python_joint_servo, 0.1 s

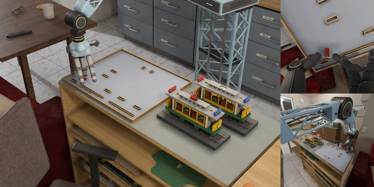R joints 4 66 13 62 -12 53 -68, 926 48 918, 1 4 -100, 23 97 4, 36, tips 0 -31 175, 30 124 157, 0 28 178, -30 124 157. Torso joints 633. Camera 1609 1631 1957, -45 -69 -57, -83 56 -2
arm.servo_j([0.067, 1.154, 0.225, 1.082, -0.216, 0.917, -1.185])
arm.gripper.move(0.036)
arm.move_thumb(0.000, -0.031, 0.175)
arm.move_index(0.030, 0.124, 0.157)
arm.move_middle(0.000, 0.028, 0.178)
arm.move_ring(-0.030, 0.124, 0.157)
torso.move(0.633)

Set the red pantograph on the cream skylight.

arm.servo_j([0.065, 1.175, 0.223, 1.078, -0.218, 0.900, -1.185])
arm.gripper.move(0.029)
arm.move_thumb(0.000, -0.029, 0.176)
arm.move_middle(0.000, 0.024, 0.179)
